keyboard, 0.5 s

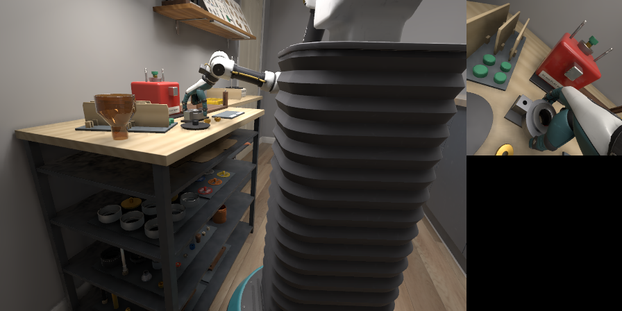R -155 150 1001, 0 100 0, -92 0 38, 76, tips 16 2 125, 24 92 126, 6 93 125, -10 40 61, -21 40 55. Base. Camera 1025, 1 32 95, 100 -2 0

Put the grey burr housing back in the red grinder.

> a3 r65 w2 x15 ring 0 1 -4 little -1 1 -3
